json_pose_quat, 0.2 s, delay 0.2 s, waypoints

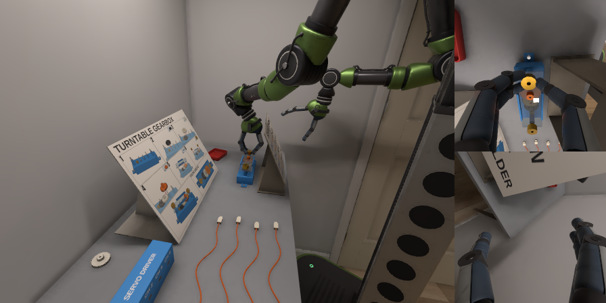R 356 -147 182, 68 19 -71, 68 18 71, 126, tips 0 -75 146, 12 74 147, -12 74 147. L 466 40 83, 0 1 -100, -93 -37 0, 15, tips 0 16 145, 12 -16 146, -12 -16 146. Base. Camera -22 749 443, 61 -69 -39, -75 -66 1
{"right": {"position": [0.356, -0.147, 0.182], "rotation": [0.231, 0.563, 0.733, 0.305], "gripper": 0.126, "thumb": [0.000, -0.075, 0.146], "index": [0.012, 0.074, 0.147], "middle": [-0.012, 0.074, 0.147]}, "left": {"position": [0.466, 0.040, 0.083], "rotation": [0.004, -0.827, 0.562, 0.002], "gripper": 0.015, "thumb": [0.000, 0.016, 0.145], "index": [0.012, -0.016, 0.146], "middle": [-0.012, -0.016, 0.146]}, "base": [0.000, 0.000, 0.000]}

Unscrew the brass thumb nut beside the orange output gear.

{"right": {"position": [0.357, -0.147, 0.182], "rotation": [0.233, 0.566, 0.730, 0.304]}, "left": {"position": [0.467, 0.040, 0.083], "rotation": [-0.001, -0.995, 0.102, -0.001], "gripper": 0.000, "thumb": [0.000, 0.009, 0.142], "index": [0.012, -0.009, 0.144], "middle": [-0.012, -0.009, 0.144]}, "base": [0.000, 0.000, -0.001]}
